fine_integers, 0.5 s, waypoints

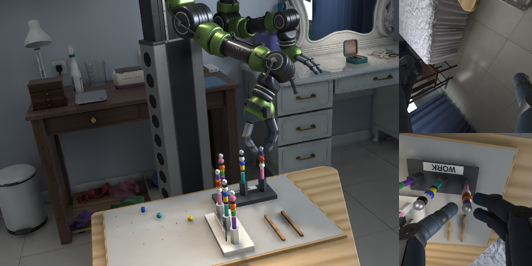R 627 -190 170, 0 0 -100, 17 99 0, 19, tips 0 -19 145, 12 18 146, -12 18 146. L 438 225 246, 65 0 -76, -75 6 -65, 126, tips 0 75 145, 12 -74 147, -12 -74 147. Base. Camera 1452 -957 670, -77 52 -37, 59 81 -9
62660,-18978,17005,-2643,-31279,-67,1947,0,-1886,14532,1151,1782,14633,-1152,1759,14648,43821,22452,24583,-17494,18520,-6566,12610,0,7516,14544,1152,-7406,14655,-1151,-7406,14655,0,0,0

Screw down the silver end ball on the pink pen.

62753,-18872,16992,14587,-27763,-45,1966,0,-1850,14535,1152,1742,14632,-1152,1733,14661,43795,22445,24595,-17499,18527,-6559,12610,0,7520,14542,1151,-7410,14652,-1152,-7410,14652,-4,3,0
